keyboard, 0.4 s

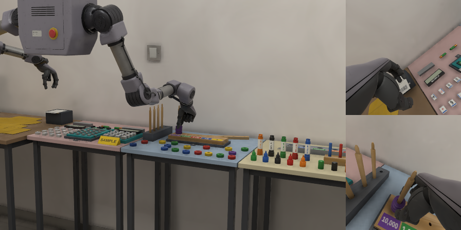R 43 450 2313, -28 96 8, 41 5 91, 23, tips 15 21 124, 23 73 126, 5 44 63, -12 43 56, -28 40 51. L -683 283 2562, 0 100 0, -47 0 -88, 48, tips 15 -15 124, 23 -78 125, 5 -78 125, -11 -40 66, -27 -38 59. Base. Camera 526, 0 17 99, 100 -1 0

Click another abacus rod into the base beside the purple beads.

R> d30 r32 s14 z16 thumb 0 -7 0 index 1 7 0 middle 0 0 8 ring 0 -2 8 little 0 -1 5 L> x1
